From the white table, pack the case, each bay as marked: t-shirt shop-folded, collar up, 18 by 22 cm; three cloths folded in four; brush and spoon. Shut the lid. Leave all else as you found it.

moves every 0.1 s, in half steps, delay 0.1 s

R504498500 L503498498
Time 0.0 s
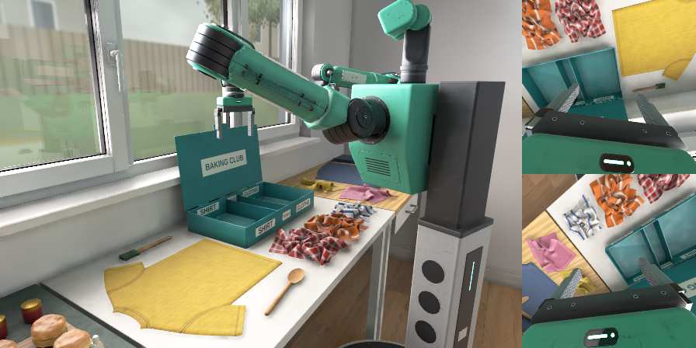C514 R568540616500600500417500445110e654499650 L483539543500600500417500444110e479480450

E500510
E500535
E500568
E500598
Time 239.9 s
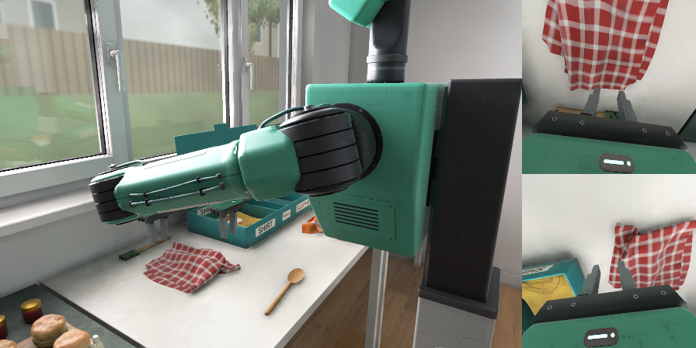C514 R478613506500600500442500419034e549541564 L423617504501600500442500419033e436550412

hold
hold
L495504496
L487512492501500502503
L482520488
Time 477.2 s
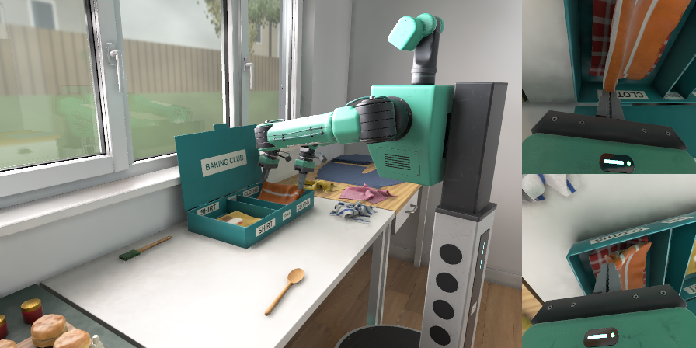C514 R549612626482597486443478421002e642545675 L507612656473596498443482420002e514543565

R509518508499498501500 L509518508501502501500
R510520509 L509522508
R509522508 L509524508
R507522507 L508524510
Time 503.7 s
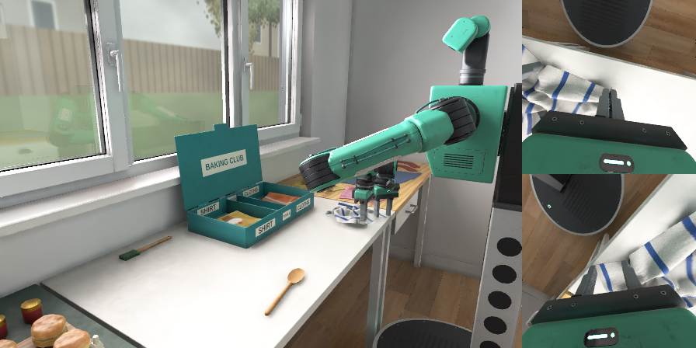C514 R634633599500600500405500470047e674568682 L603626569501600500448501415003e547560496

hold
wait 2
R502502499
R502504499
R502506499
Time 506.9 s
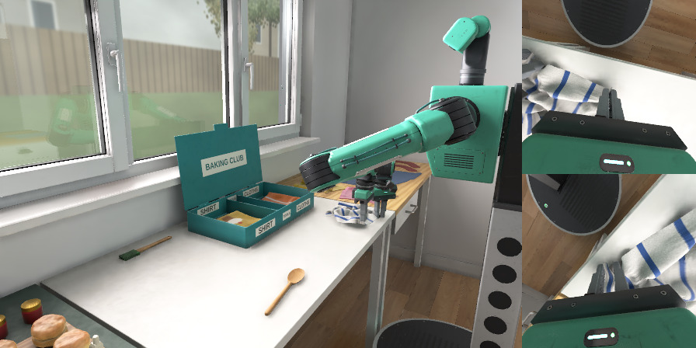C514 R630634598499600500405499470014e672569681 L604626569501600500448501415003e547560496

R496506498500500500496
hold
R497504500502500499497
R496504498
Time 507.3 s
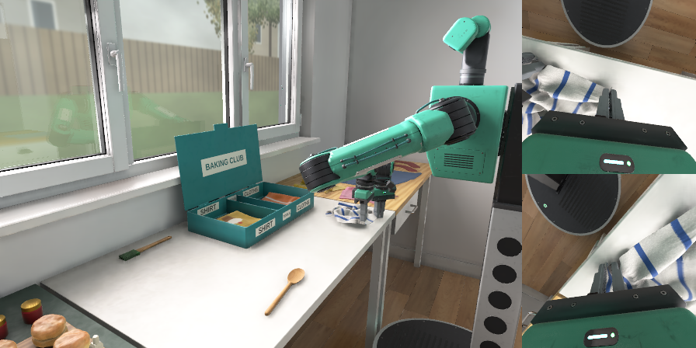C514 R629634598499600500405500470007e671569680 L604626569501600500448501415003e547560496

R496506498500500500495
hold
R500506500
hold
hold
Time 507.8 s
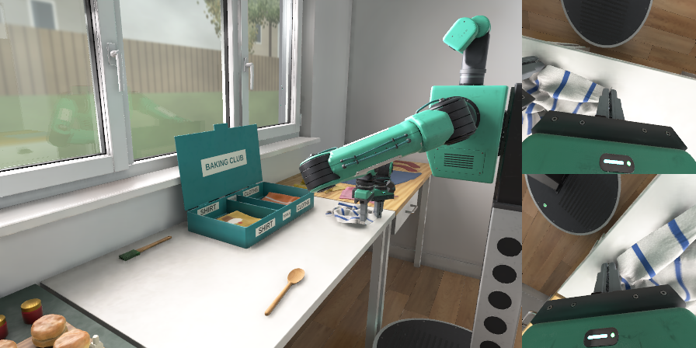C514 R629634597499600500405500470003e671569680 L604626569501600500448501415003e547560496

hold
R501498502500498500500 L499496498
R500490503499496498500 L497494500501502502500
R498482504499496498500 L497492500
R499478506500494500500 L496490498498502501500
R500476507500492500500 L496488498498502501500
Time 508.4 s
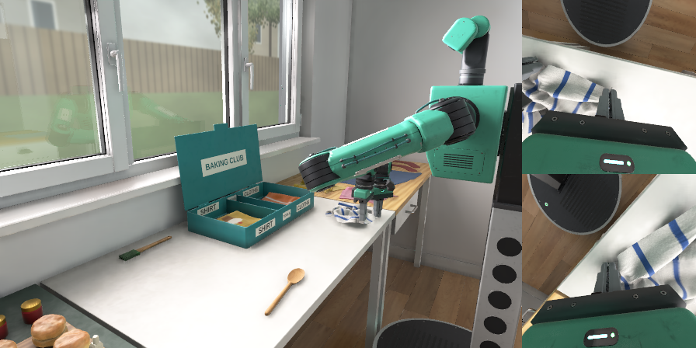C514 R628631598500600500406500467003e670567681 L603625569500600501447500415003e547559496

R499474508500490500500 L496488498
R497472510500486500500 L495486496500502500500
R498470511500484500500 L492482496
R497468517500480500500 L490476497500502500500
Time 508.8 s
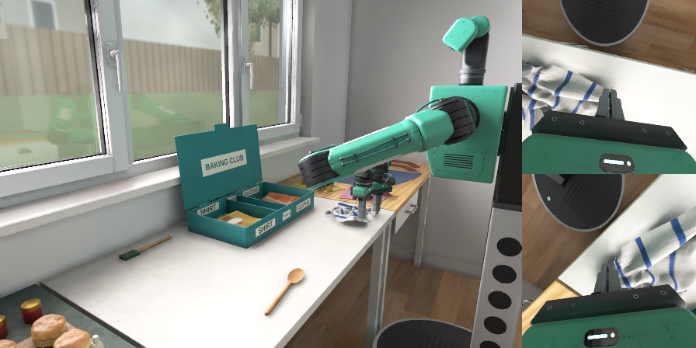C514 R627626600500600500409500459003e670563683 L601622569500600500446500416003e546557495

R497464520500476500500e501460519 L488472496500504500500
R495460521500474500500 L485470496
R492456520500474500500 L485466496500502500500
R491452519500476500500 L486460498500502500500e491468494
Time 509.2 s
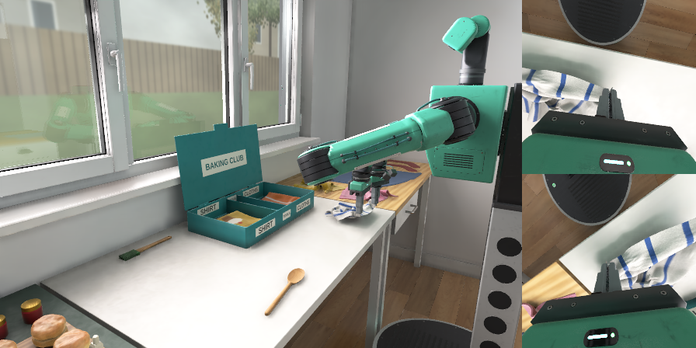C514 R626618605500600500418500443003e670554686 L598616568500600500444500417003e545552492

R493448517500480500500 L487454499
R493444517500484500500 L487450502500502503500
R490440517500486500500 L485444503
R490436517500486500500 L483438504
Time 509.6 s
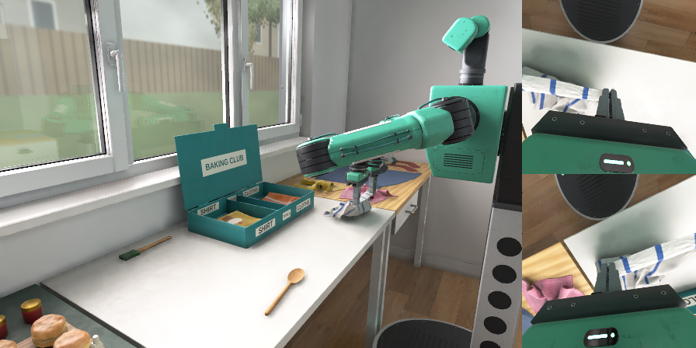C514 R624606608500600499427499432003e671546689 L595606568499600500443500418003e543545492

R492434516502486499500e497452510 L482434503
R492430516502486499500e496448508 L484428502498502501500
R493428517502486499500 L484424502
R494426516503486498500 L484424502
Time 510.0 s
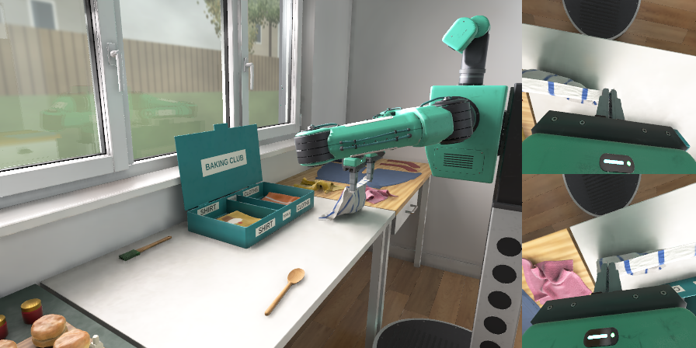C514 R621591611499600499436498423003e670536691 L591591570500600501442501419003e541537492

R496424515503488498500 L486424500
R498424514503494498500 L488424496e496454501
R499426513 L489426495e498452504
R501428512 L489428495
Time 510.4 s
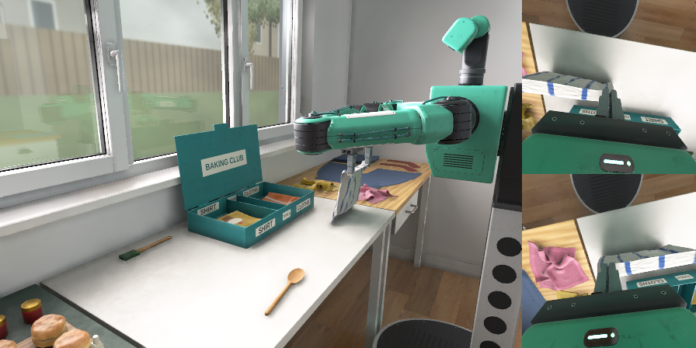C514 R619575613499600498442498419003e670527692 L589574571500600502441501419003e541527492

R501428512 L488426496
R502430513 L489430495
R504432512 L491432494
R505436511 L494434495
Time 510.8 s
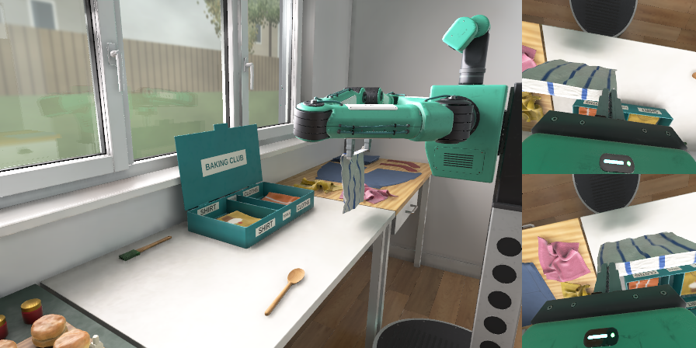C514 R618559614499600498442497419003e669518691 L588559572500600502441502419003e541519493

R504438509 L494436492
R507442510e502458496 L496442491e502464503
R509446509e508448497 L494446492e506452498
R509450509e511440495 L496448491e508444494
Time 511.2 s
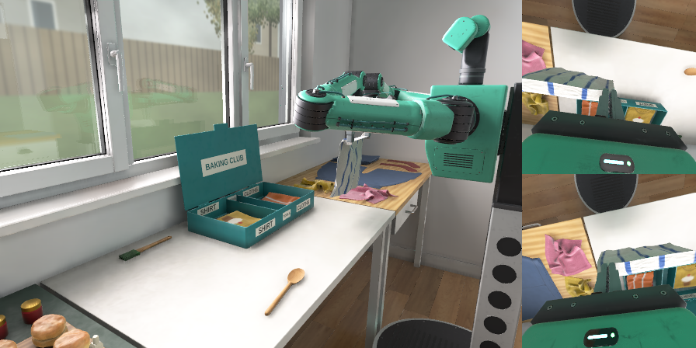C514 R617546614499600498442497418003e670509691 L588546572501600502441502419003e541511494

R507454507e508450494 L497452490e507454495
R507458507 L496458491e506466498
R509460509 L496462491e509460496
R509464509e511464495 L497466492e510456493
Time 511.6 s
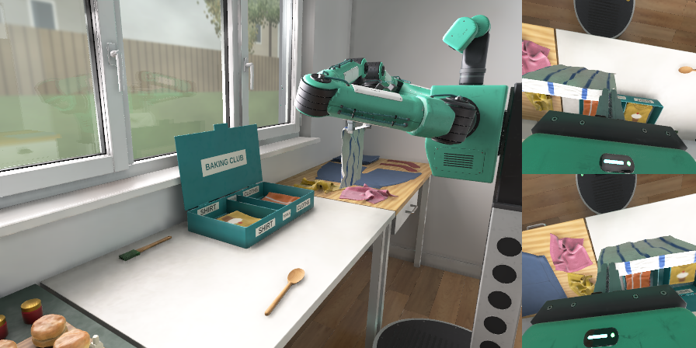C514 R618536614499600498442497419003e671501689 L588536572501600502441502419003e543501493

R510466507e515452494 L499466491e508466494
R509470506e513462494 L499468488e506478498
R507472507 L497470490
R507474507 L496472491
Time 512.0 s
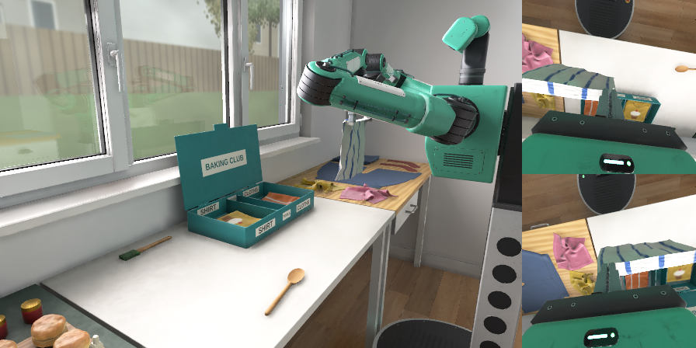C514 R618529614499600498442498419003e673493688 L589529571501600502441502419003e544496492

R509476509 L496476491
R509486509 L497486490
R507494507
hold
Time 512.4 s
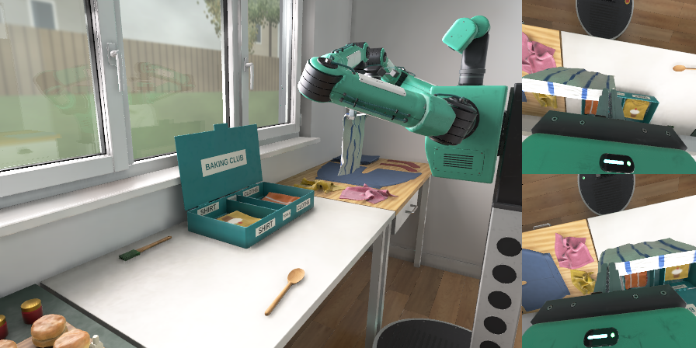C514 R618525614499600498442498419003e673491687 L589524571501600502441502419003e545494492

hold
hold
hold
hold
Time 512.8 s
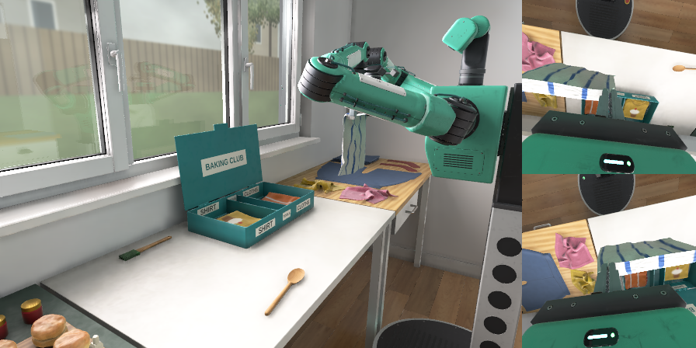C514 R618525613499600498442498419003e673491687 L589525571501600502441502419003e545494492

hold
hold
hold
R507502507505502497500 L497502495
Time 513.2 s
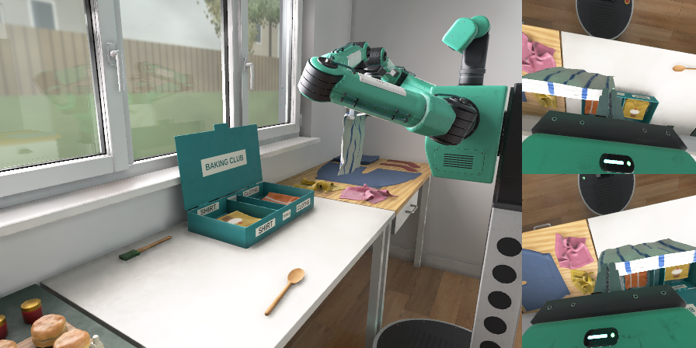C514 R618525613499600498442498419003e673491687 L589524571501600502441502419003e545494492

R506502505507502495500 L498504497492498503500
R505504504 L498506497e503492510
R504504502507504495500 L498506497493498505500e505484504
L498502497e504488502
